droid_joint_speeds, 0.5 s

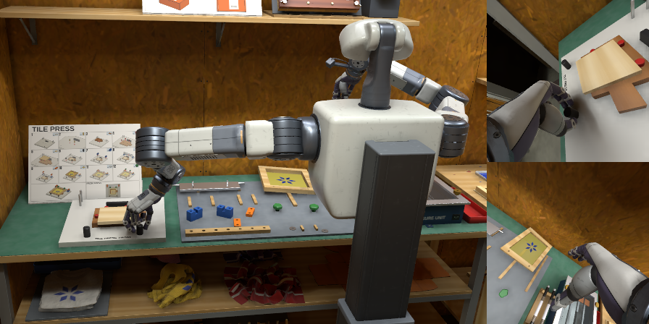R joints 91 33 -67 97 -119 94 -123, 612 -125 406, 0 0 -100, 100 0 0, 96, tips 15 -12 123, 21 106 124, 4 106 125, -13 107 122, -28 104 102. L joints 64 75 -97 88 51 -81 132, 414 606 46, -1 2 -100, 25 -97 -2, 26, tips 15 -26 124, 24 -67 125, 6 -68 125, -10 -41 62, -22 -40 57. Torso joints 822. Base. Camera -1133 538 869, 92 -16 -36, -16 -99 4

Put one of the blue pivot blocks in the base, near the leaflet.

[0.00, 0.00, 0.00, 0.00, 0.00, 0.00, 0.00, 0.00, 0.000, 0.000, 0.000, 0.000, 0.000, 0.000, 0.000, 0.000, 0.000, 0.000, 0.000, 0.000, 0.000, 0.000, 0.000, 0.05, 0.05, 0.04, 0.07, 0.01, -0.07, -0.04, 0.74, 0.000, 0.000, 0.000, 0.000, 0.000, 0.000, 0.000, 0.000, 0.000, 0.001, 0.002, 0.002, 0.000, 0.000, 0.000, 0.000, 0.000, 0.000, 0.000]
